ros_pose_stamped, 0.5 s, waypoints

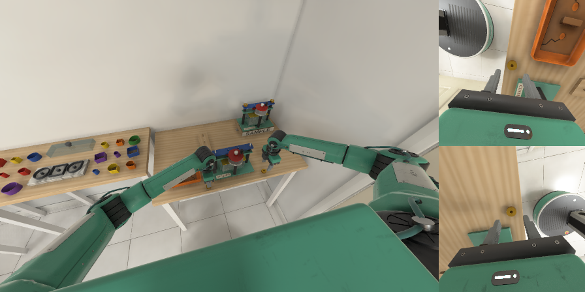R 531 -399 881, -1 0 -100, -100 -3 1, 50. L 512 -51 882, -1 0 -100, 100 2 -1, 50. Base. Camera 132 -21 1586, 64 -16 -75, -24 -97 0
right_pose: {position: {x: 0.5309, y: -0.3987, z: 0.8809}, orientation: {x: 0.716, y: -0.698, z: -0.002, w: 0.002}}
right_gripper: {position: 0.0505}
left_pose: {position: {x: 0.5122, y: -0.0507, z: 0.8816}, orientation: {x: -0.701, y: -0.713, z: 0.001, w: 0.003}}
left_gripper: {position: 0.0497}
base: {forward: 0.0000, left: 0.0000, turn_left: 0.000}

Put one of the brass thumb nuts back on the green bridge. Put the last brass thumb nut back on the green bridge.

right_pose: {position: {x: 0.5313, y: -0.3989, z: 0.8157}, orientation: {x: 0.716, y: -0.698, z: -0.003, w: -0.004}}
left_pose: {position: {x: 0.5120, y: -0.0489, z: 0.8162}, orientation: {x: -0.704, y: -0.711, z: -0.001, w: 0.001}}
